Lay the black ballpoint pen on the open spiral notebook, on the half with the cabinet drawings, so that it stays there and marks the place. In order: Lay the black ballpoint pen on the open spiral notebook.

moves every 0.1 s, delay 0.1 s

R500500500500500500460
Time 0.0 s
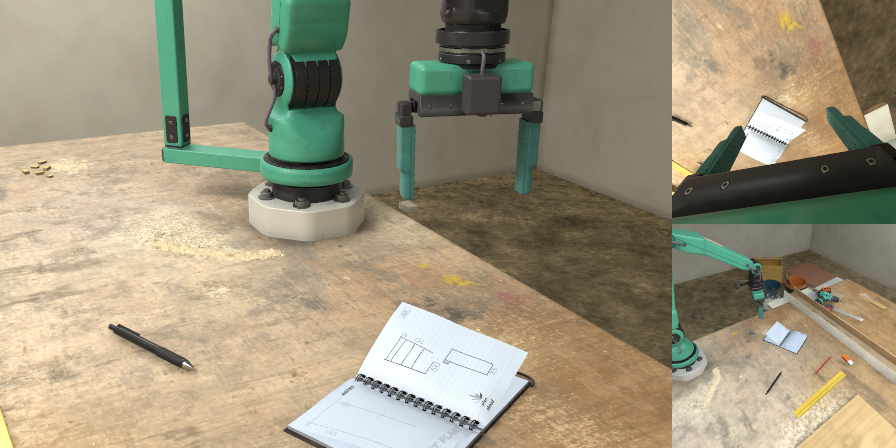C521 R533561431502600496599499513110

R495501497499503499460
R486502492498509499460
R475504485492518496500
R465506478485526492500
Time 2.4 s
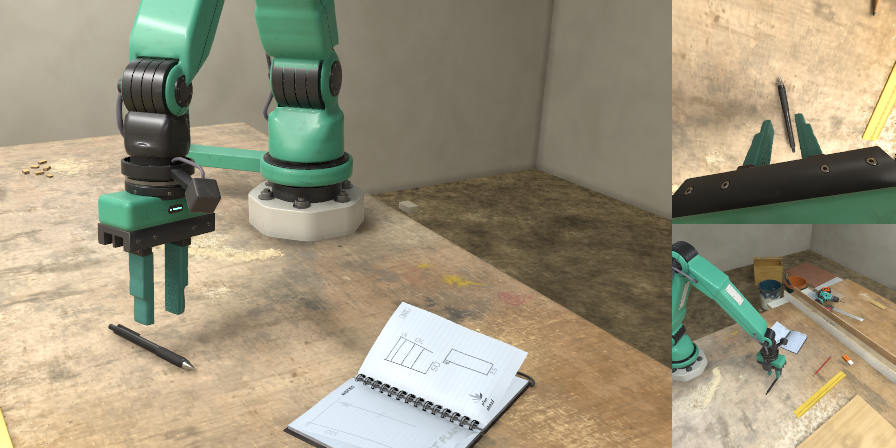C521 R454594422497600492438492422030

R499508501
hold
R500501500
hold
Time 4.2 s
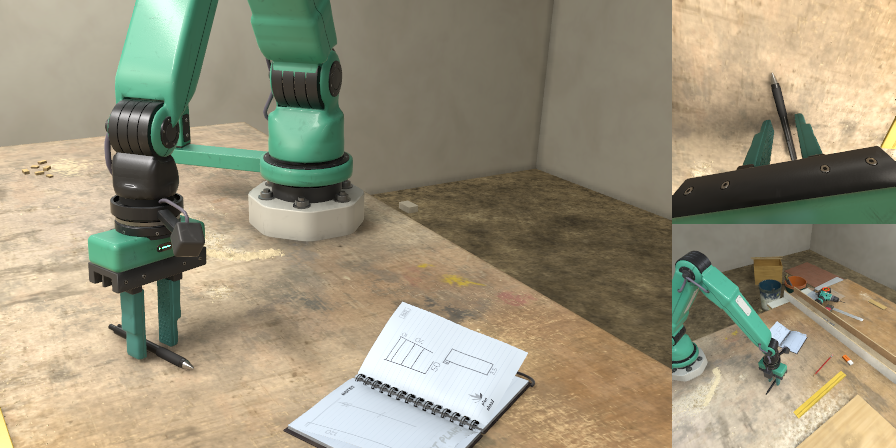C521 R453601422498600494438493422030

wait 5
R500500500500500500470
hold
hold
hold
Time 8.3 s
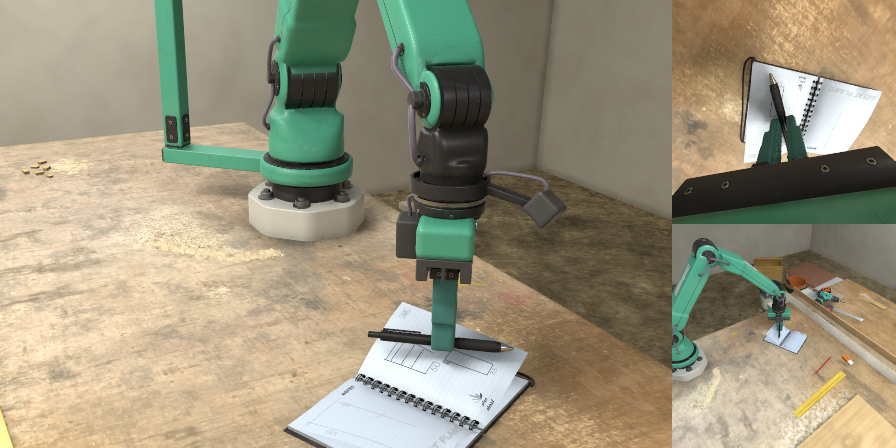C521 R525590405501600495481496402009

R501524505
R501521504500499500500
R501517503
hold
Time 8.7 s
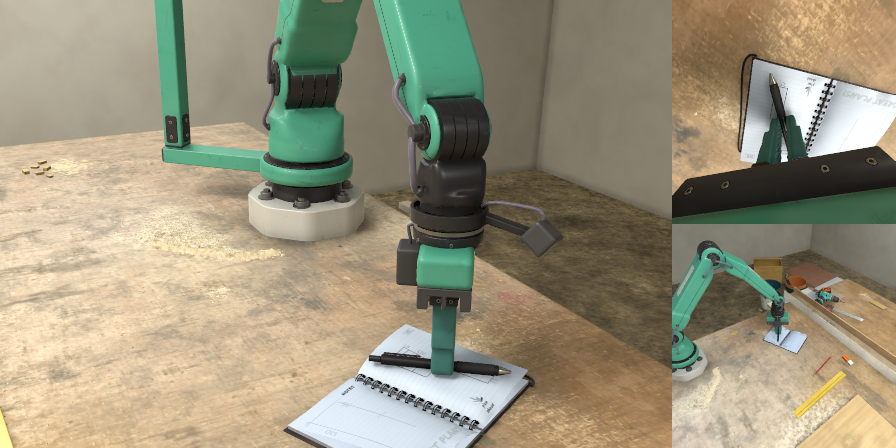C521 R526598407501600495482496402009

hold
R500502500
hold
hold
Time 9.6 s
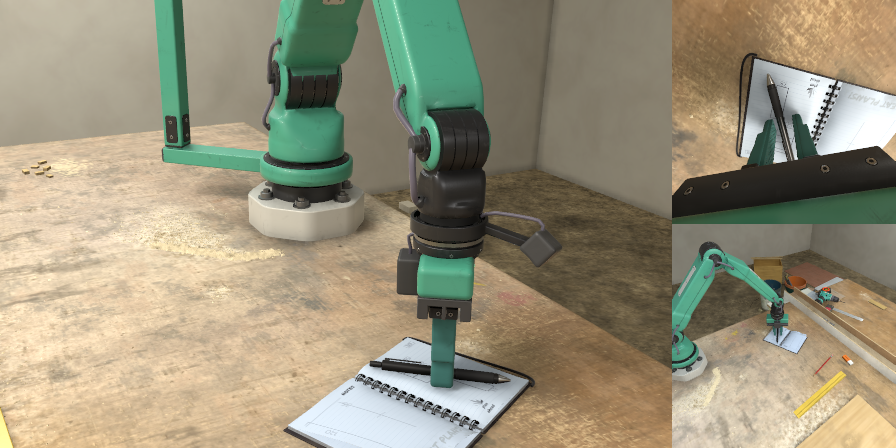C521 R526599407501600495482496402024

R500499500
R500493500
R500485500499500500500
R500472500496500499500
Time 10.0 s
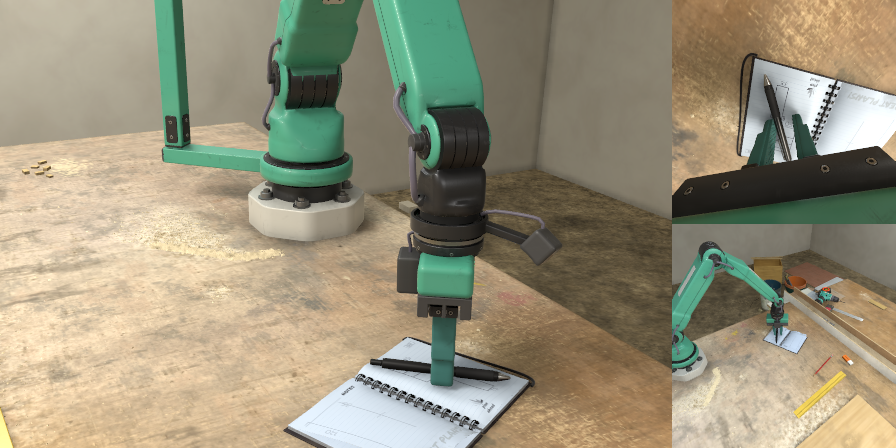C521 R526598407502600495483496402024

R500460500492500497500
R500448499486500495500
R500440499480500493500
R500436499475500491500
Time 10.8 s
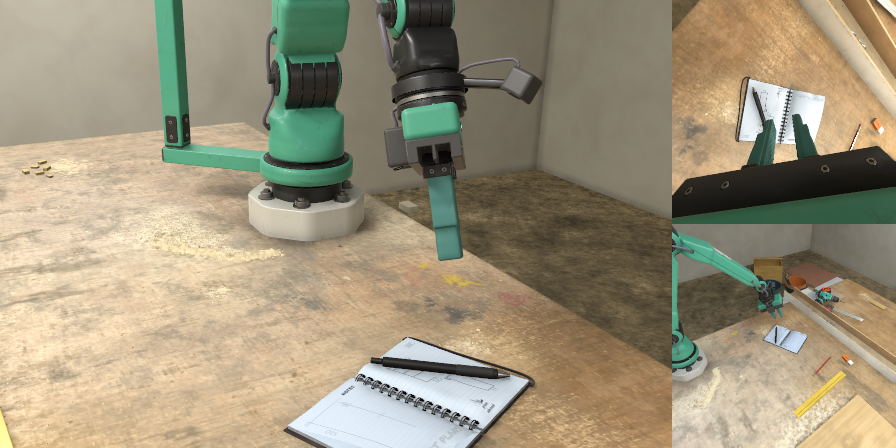C521 R526566406514589456479459411024

R500474500483500494500
R500485500490500497500
hold
R500497500
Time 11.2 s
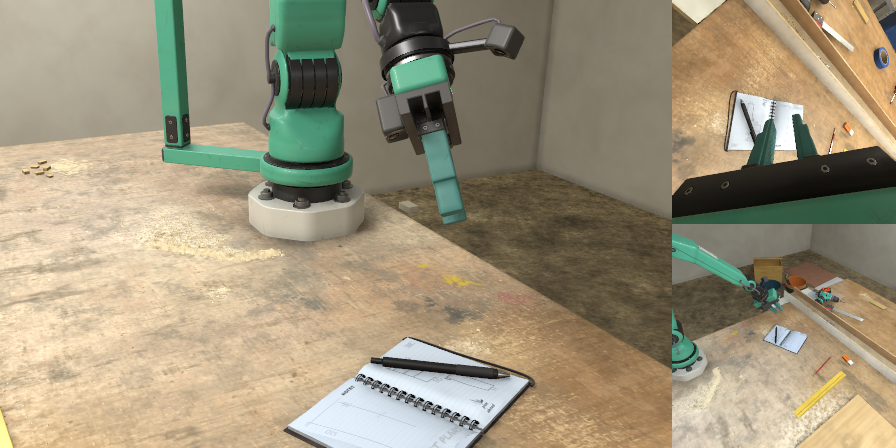C521 R526558406519578441477445420024

hold
hold
hold
hold
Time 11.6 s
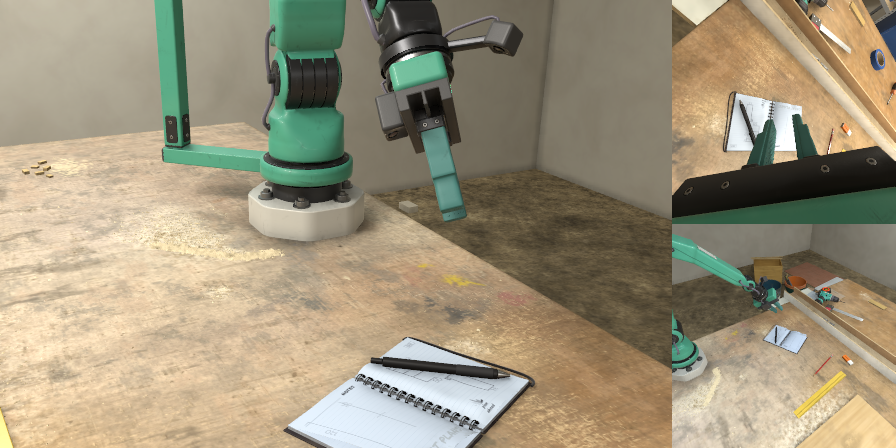C521 R526557406519578440477444420024

hold
hold
hold
hold
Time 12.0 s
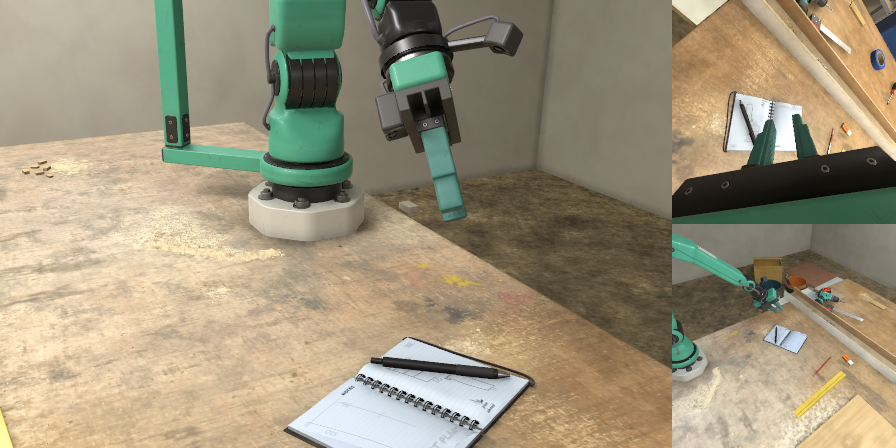C521 R526557406519578440477444420024

done
